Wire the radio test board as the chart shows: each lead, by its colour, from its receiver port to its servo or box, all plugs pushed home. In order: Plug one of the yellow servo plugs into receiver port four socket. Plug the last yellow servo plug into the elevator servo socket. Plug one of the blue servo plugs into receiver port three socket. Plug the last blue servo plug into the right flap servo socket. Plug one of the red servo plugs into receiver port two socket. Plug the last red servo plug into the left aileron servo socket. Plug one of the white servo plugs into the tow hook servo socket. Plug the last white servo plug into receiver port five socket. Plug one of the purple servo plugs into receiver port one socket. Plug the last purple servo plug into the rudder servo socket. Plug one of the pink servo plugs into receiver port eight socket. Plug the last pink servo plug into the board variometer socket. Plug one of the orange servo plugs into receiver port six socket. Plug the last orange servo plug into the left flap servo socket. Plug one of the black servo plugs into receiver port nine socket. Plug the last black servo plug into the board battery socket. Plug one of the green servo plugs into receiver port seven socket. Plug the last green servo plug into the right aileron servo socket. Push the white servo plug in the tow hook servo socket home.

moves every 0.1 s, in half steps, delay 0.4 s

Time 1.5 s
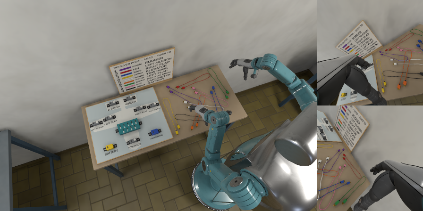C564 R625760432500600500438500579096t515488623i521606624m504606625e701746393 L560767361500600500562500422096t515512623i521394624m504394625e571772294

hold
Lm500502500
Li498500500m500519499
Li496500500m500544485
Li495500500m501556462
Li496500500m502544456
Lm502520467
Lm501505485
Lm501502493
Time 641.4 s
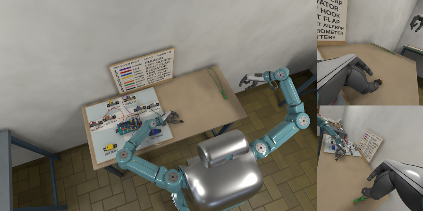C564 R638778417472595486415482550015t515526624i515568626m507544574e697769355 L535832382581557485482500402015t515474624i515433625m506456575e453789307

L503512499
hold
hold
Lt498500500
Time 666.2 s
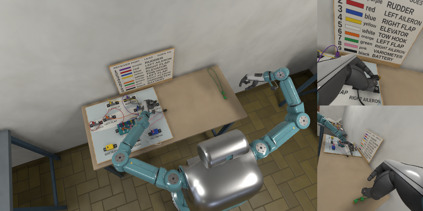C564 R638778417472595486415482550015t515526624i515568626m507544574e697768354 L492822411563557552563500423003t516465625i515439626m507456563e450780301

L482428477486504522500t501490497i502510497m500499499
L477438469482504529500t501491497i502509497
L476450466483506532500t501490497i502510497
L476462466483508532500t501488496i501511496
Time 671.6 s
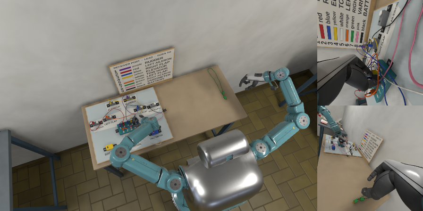C564 R638778417472595486415482550015t515526624i515568626m507544574e697769355 L459821371443580484532504405003t515465624i515439625m507455563e450757301

hold
L502502501500502500500
hold
L502504501
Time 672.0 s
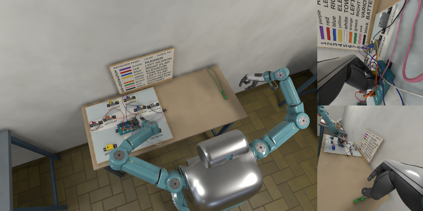C564 R638778417472595486415482550015t515526624i515568626m507544574e697769355 L459822371441580489530509405003t515465624i515439625m507455563e450758300

L500504500498498499500
L499504502494498499500
L499504502492496497500
L500504500504494500500
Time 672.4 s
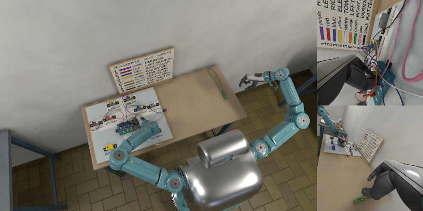C564 R638778417472595486415482550015t515526624i515568626m507544574e697769355 L459822371441580489530509405003t515465624i515439625m507455563e450759301

L499504497517494506500
L499504497516496505500t502490497
L500504500504496500500t502488497i502511497
L500504500494498499500t502486496i502513496
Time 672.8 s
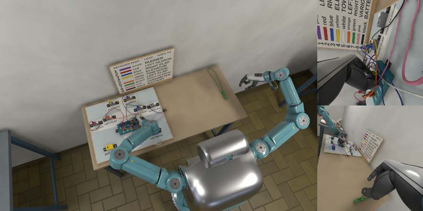C564 R638778417472595486415482550015t515526624i515568626m507544574e697769355 L459822371442580485532506405003t515465624i515439625m507455563e450759302

L500504500488502497500t503485495i503515495
Lt503483494i503517494
L498504499497500498500t503482494i503519493
hold
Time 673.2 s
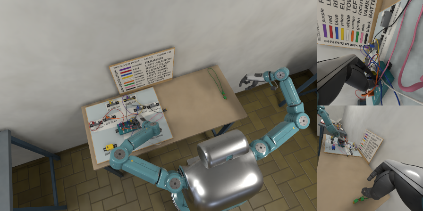C564 R638778416472595486415482550015t515526624i515568626m507544574e697769355 L460823371441580489535513407003t514465624i516439626m507455563e450760303

hold
L498506499499494497500t504479492i504522491
L499508497500486496500t504473489i505527488
L501512498507482500500t505473488i506528487
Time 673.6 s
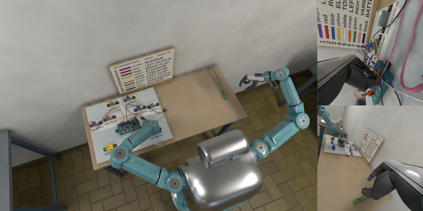C564 R638778417472595486415482550015t515526624i515568626m507544574e697769355 L459823371442580486534508406002t514464624i516439626m507455563e450759303

L502512497516484505500t505473488i505528487
L502514497517494506500e504508509
L502514497510506504500
L500514496494514499500
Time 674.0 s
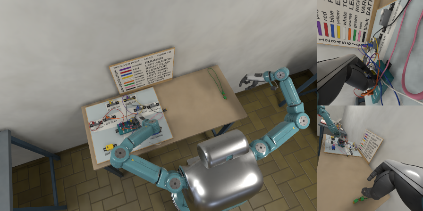C564 R638778416472595486415482550015t515526624i515568626m507544574e697769355 L460823371444581483541509409001t513463624i516439625m507455563e451760305

L499514494484516492500
L498516496485508493500
L498516496493496496500
L499516497504484500500
